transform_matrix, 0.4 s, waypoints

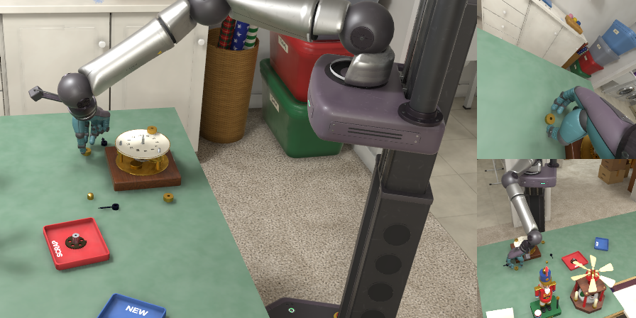R 675 -40 34, 0 0 -100, -3 -100 0, 30, tips 15 24 124, 24 69 125, 6 69 125, -10 40 66, -21 39 60. Base. Camera 260 1416 977, 2 -84 -54, -99 -9 11
matrix: 1.000 -0.027 -0.003 0.675 -0.027 -1.000 -0.001 -0.040 -0.003 0.001 -1.000 0.034; gripper: 0.030; thumb: 0.015 0.024 0.124; index: 0.024 0.069 0.125; middle: 0.006 0.069 0.125; ring: -0.010 0.040 0.066; little: -0.021 0.039 0.060
base: 0.000 0.000 0.000

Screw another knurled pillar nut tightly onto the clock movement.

matrix: 1.000 -0.027 -0.003 0.675 -0.027 -1.000 -0.001 -0.041 -0.003 0.001 -1.000 0.017; gripper: 0.020; thumb: 0.015 0.029 0.124; index: 0.024 0.065 0.125; middle: 0.006 0.064 0.125; ring: -0.010 0.040 0.065
